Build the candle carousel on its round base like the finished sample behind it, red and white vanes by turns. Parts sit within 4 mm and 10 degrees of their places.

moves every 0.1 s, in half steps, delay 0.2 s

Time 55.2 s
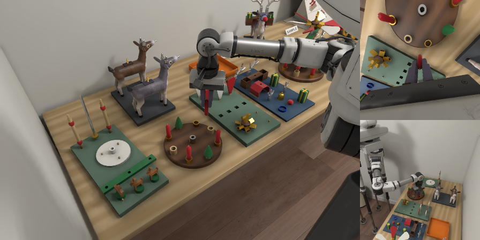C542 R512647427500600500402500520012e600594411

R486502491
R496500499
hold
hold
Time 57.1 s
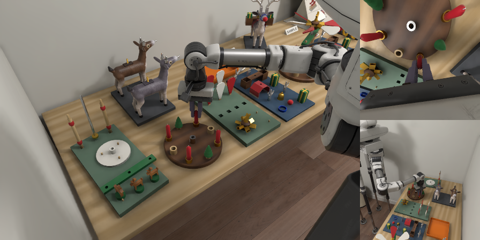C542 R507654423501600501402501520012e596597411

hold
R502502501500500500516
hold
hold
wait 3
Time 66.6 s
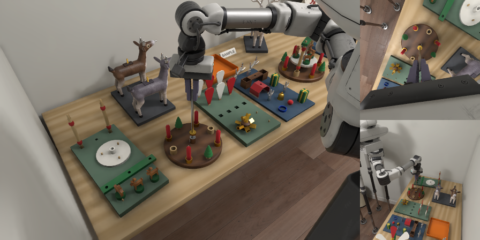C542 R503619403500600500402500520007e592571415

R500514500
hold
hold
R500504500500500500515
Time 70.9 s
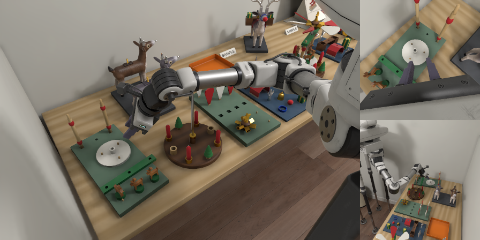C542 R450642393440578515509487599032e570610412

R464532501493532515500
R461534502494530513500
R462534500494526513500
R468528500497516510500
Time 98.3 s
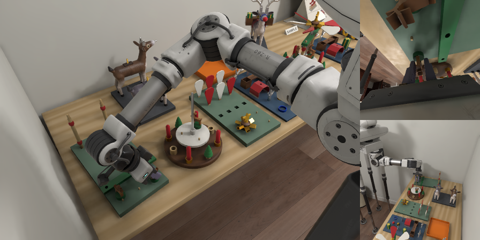C542 R474659368538587532436499577022e516569401

hold
hold
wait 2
R500488500
R500474500
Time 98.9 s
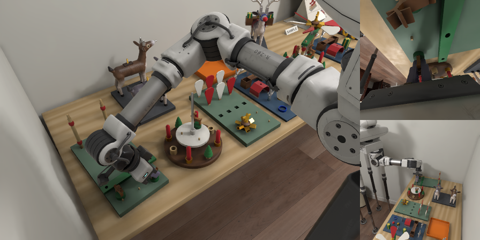C542 R474659368538587532436499577008e516569401

R502458501500510500500
R506452500500520500500
R508454501500530500500
R510462501501534498500
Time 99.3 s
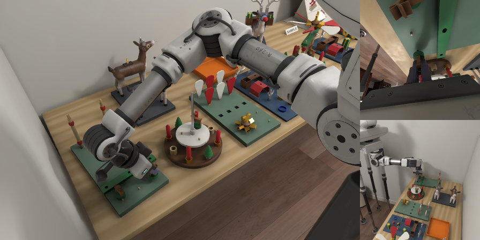C542 R474652368539587531440499580008e518565401

R510468501498536499500
R510472501498538499500
R512472502500538500500
R514472502500538500500
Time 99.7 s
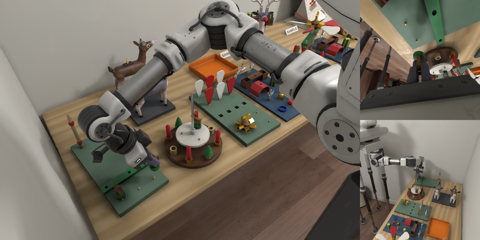C542 R477644369546587519462500593008e522562404

R514474502500538500500
R515476505500538500500
R515476505500536500500
R516476503500536500500
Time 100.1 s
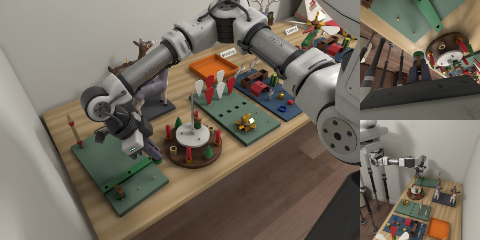C542 R479639369549587505490499600008e528560407

R517478506501538498500
R516480508498538499500
R516480508498538499500
R518480508500536500500
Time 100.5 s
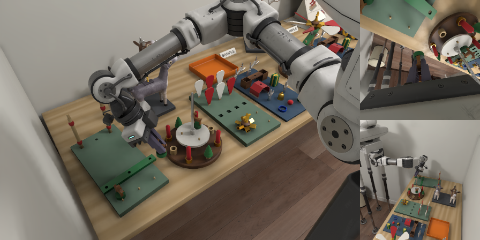C542 R483634370549587491519499598008e536557410

R518480508500536500500
R518482508500538500500
R518484508500538500500
R518484510498538499500
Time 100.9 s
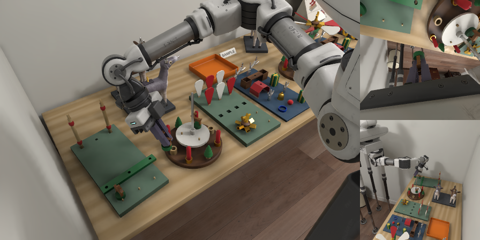C542 R487629372545587478545500589008e545555412

R518486510498536499500
R519486513500536500500
R519488513500538500500
R519488513500538500500
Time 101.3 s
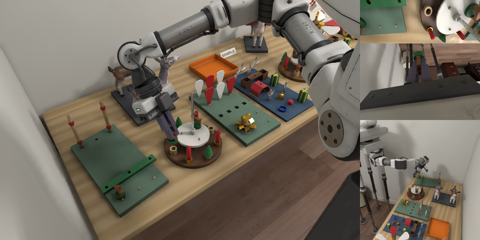C542 R491626374537587466568500573008e556552414

R519490513500536500500
R518492514500536500500
R518492514498538499500
R518494514498538499500
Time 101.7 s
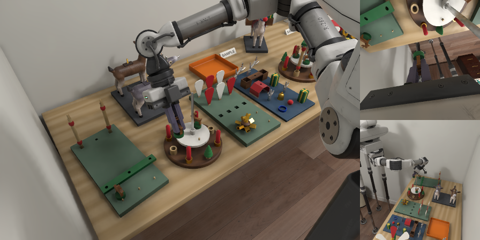C542 R495624377525587457586500551008e568549414

R518496514500538500500
R518496516500536500500
R520498517500536500500e558498492
R520500517500538500500e561520495
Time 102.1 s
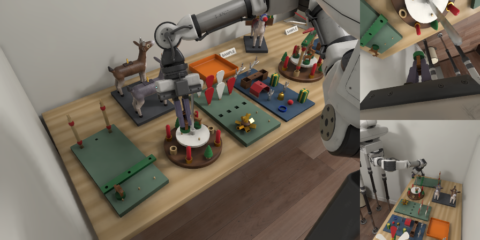C542 R499622380512586451597500524008e580547413

R520504517500538500500e559520492
R517506518500538500500e555506486
R515508518500536500500
R517510520500536500500
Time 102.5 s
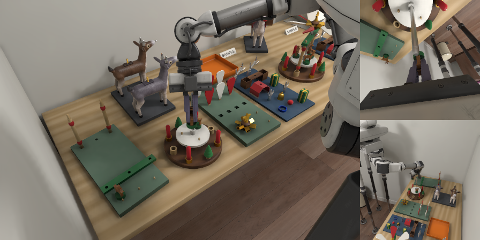C542 R503623384498586450600500496008e594550411

R515514520500538500500
R513516517500538500500
R511518516500536500500
R509522518500536500500
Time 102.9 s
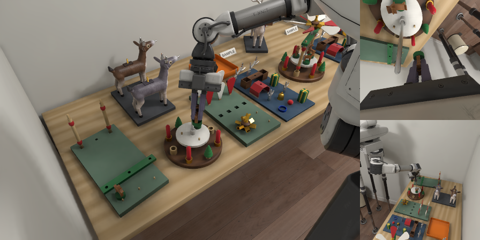C542 R506625388484586452595500468008e603548407

R507524517500538500500
R505526516500538500500
R502528513500538500500e520502490
R500530513500536500500e525520494
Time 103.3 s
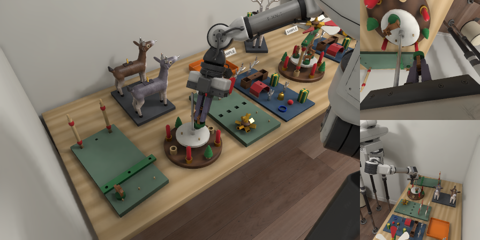C542 R508630392471586459582500442008e609546403

R496536511500536500500e518518497
R494540511500532500500e502504501
R493536508500522500500
R494528504500514500500
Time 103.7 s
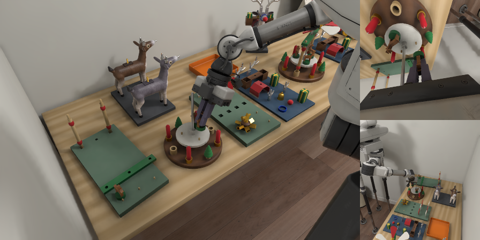C542 R507637394461586468563499422008e612549403

R497514501
R500504500
hold
hold
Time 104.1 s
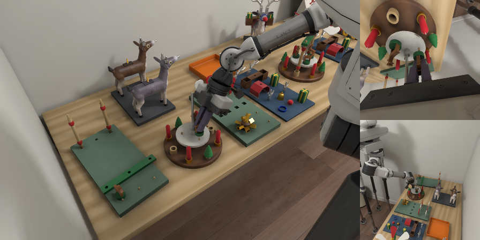C542 R506642395458586471556499417008e611549404

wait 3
R501506498
R501512496501500498500
R501514496
R501512498501498498500
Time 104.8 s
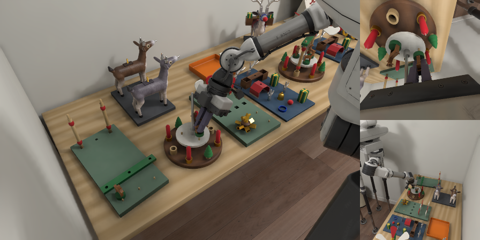C542 R507643394459586471556499417008e610549404

R501514498
R500514500
R500516500
R500516500
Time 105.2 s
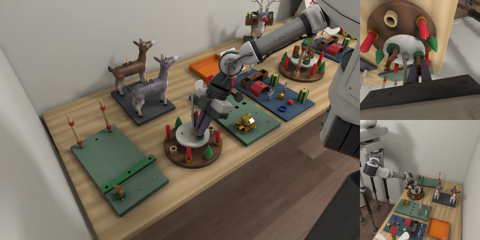C542 R507646394460587471557499418008e609550405

hold
hold
hold
hold
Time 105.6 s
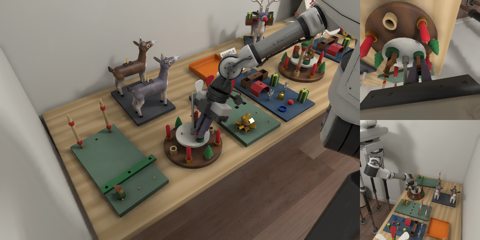C542 R507648394460587471557499418008e608551406

hold
hold
R500500500500500500514
hold
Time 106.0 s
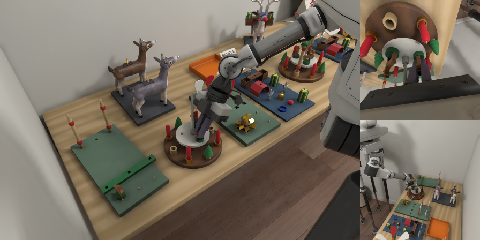C542 R507648394460587471557499418008e608551406

hold
hold
hold
hold
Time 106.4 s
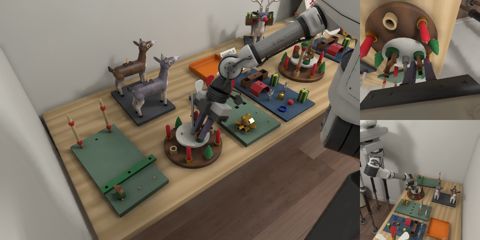C542 R507648394460587471557499418022e608551406

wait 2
R500488500
R500470500
R500448500
R501434498e525484481
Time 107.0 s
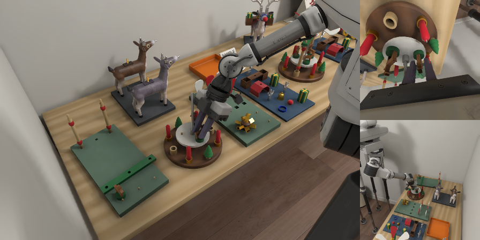C542 R507645394460587471557499418022e609549405

R499430491500494500500e528506486
R497434484498486499500e520504492
R489442475498476499500e495500503
R479450468500466500500
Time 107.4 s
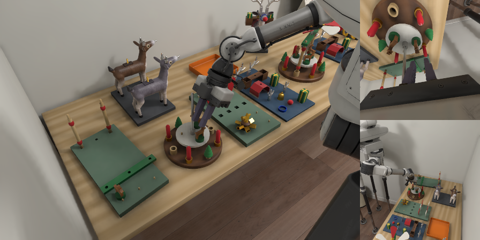C542 R506631392462587469561499421022e613548402

R468464462499462502500
R460476462499462502500
R456486462498462499500
R454492462498462499500
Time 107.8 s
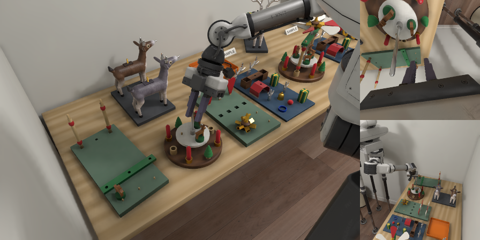C542 R500623385471587460580499439022e605549406

R455500464499462502500
R454504466499462502500
R454508466500462500500
R454510466500464500500
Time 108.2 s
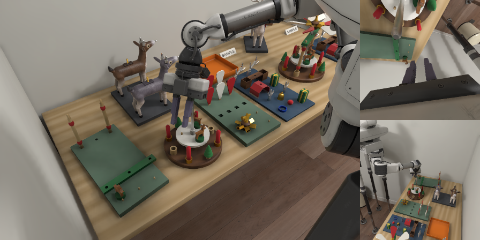C542 R491622377483586453594499465022e589552413

R456512469500464500500
R457514471499462502500
R456518473501462503500
R456520473502462501500
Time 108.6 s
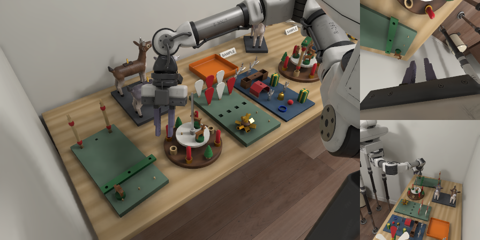C542 R481625370497586450600499493022e570557416

R456520473500462500500
R456520473500464500500
R456522473502464501500
R458524476501462503500
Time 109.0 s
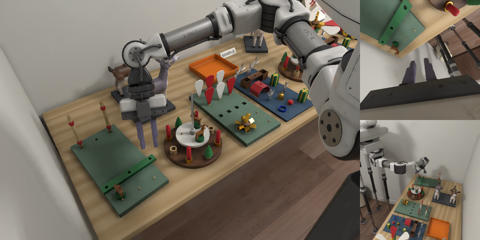C542 R471629364512586451598499522022e551562415

R457526477499462502500
R459528478500464500500
R459528478502464501500
R459530478502462501500
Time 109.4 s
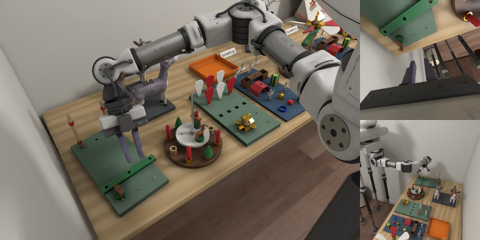C542 R462635359524586456588500548022e533567410

R456534479500466500500
R458538480500470500500
R469536486501480503500
R482528490
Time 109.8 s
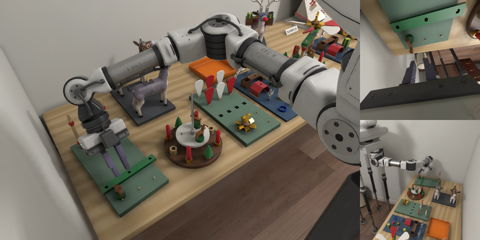C542 R453642354535587464572499569022e517572402

R490514497500498500500
R498504499
hold
R500500500
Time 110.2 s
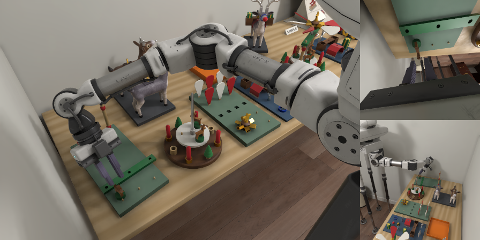C542 R451646353536587466569500572022e514575399

hold
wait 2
R501508496
R502516494
R502530494
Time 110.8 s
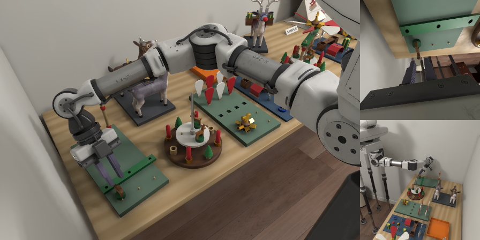C542 R451646353536587466569500572022e514575399

R501542496
R501544498
R500542500
R500532500
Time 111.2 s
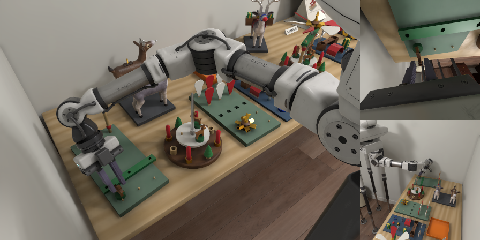C542 R451654352536587466569500572022e513579399

R500520500
R500510500
hold
hold
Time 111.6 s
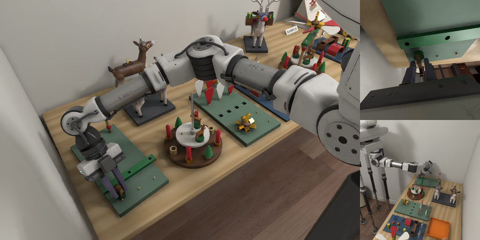C542 R451659352536587466569500572022e513582398

R499500502501500498478
hold
hold
hold
